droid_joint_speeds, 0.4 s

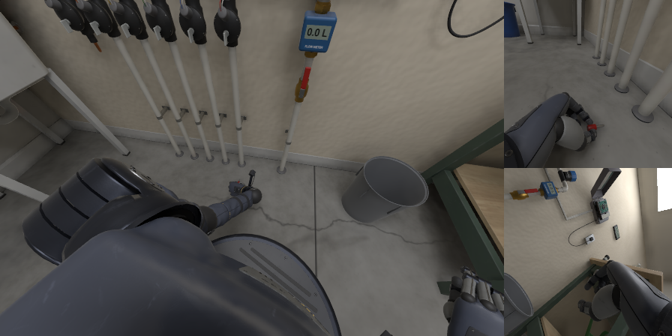R joints -49 28 11 133 43 23 -37, 385 -311 436, 94 -13 -32, 35 31 88, 11, tips 15 28 125, 16 64 125, 6 44 75, -10 40 66, -21 39 60. L joints 11 7 -16 46 133 67 -8, 458 394 15, 56 32 -77, 50 -87 0, 1, tips 15 -34 124, 16 -56 125, 7 -43 69, -9 -40 61, -21 -40 55. Torso joints 167. Base. Head 36 55. Camera 108 42 867, 46 34 -82, 59 -81 0

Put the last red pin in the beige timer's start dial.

[0.00, 0.00, 0.00, -0.01, 0.00, 0.01, 0.00, 0.89, 0.000, 0.000, 0.000, 0.000, 0.000, 0.000, 0.000, 0.000, 0.000, 0.000, 0.000, 0.000, 0.000, 0.000, 0.000, -0.19, 0.10, 0.00, 0.60, 0.15, 0.27, -0.29, 1.00, 0.000, 0.003, 0.001, 0.000, -0.003, 0.002, 0.000, -0.003, -0.006, -0.003, -0.005, -0.001, -0.001, -0.003, -0.001, 0.002, 0.000, 0.000, 0.000, 0.00, 0.00]
